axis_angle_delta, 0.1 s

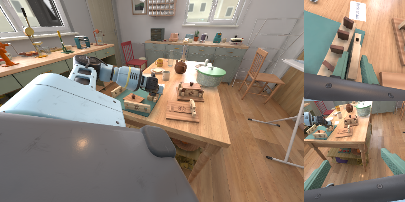R 378 -185 355, 38 84 -40, 92 -40 3, 110. L 444 695 66, 43 58 -69, 81 -59 0, 27. Base. Head 69 37. Camera 171 81 489, 28 75 -60, 94 -35 0

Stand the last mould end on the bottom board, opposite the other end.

right position: 0.0 0.0 0.0
left gripper: 0.0
base: 0.0 0.0 0.0
